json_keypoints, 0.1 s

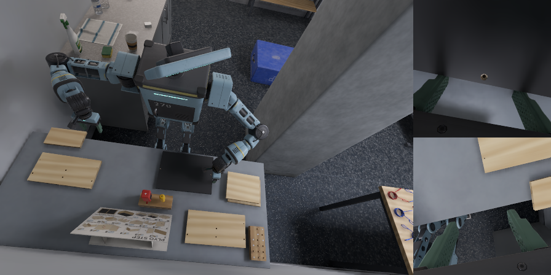R 291 -385 1078, 8 0 -100, 1 -100 0, 70. L 333 336 774, 0 2 -100, -100 -4 0, 90. Base. Camera 781 133 2058, -49 8 -87, -11 98 15
{"right": {"points": [281.4, -384.8, 1197.1, 290.8, -339.9, 1077.4, 291.7, -429.9, 1077.6]}, "left": {"points": [333.2, 333.3, 894.4, 277.8, 333.5, 774.5, 387.7, 337.7, 774.2]}, "base": [0.0, 0.0, 0.000]}

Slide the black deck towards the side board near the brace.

{"right": {"points": [281.4, -385.2, 1197.0, 290.8, -340.2, 1077.4, 291.7, -430.2, 1077.5]}, "left": {"points": [335.1, 294.6, 894.4, 279.8, 294.1, 774.5, 389.7, 298.0, 774.3]}, "base": [0.0, 0.1, 0.000]}
